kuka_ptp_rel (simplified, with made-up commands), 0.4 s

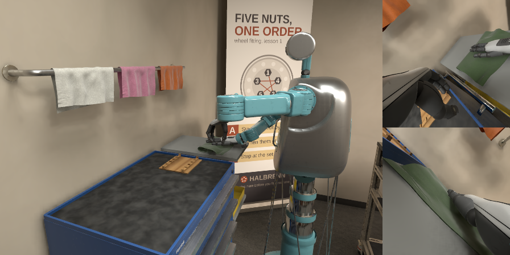R joints 49 27 -89 110 -17 -80 90, 471 -57 920, 43 2 -90, 90 4 43, 30, tips 55 104 74, 27 145 96, 5 153 102. L joints 96 55 -97 139 49 -77 80, 402 167 1073, 0 1 -100, -99 16 0, 42, tips 15 -18 124, 21 -76 126, 4 -75 126. Torso joints 391. Base. Camera -27 1288 1439, 44 -86 -24, -89 -46 -1

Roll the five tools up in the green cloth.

R: PTP_REL {A1 0.41, A2 -0.36, A3 0.62, A4 -1.71, A5 0.63, A6 1.47, A7 -0.25}
R: GRIP(29.1)
R: SET_middle({middle_x 0.1, middle_y 1.2, middle_z -1.3})
L: GRIP(42.3)
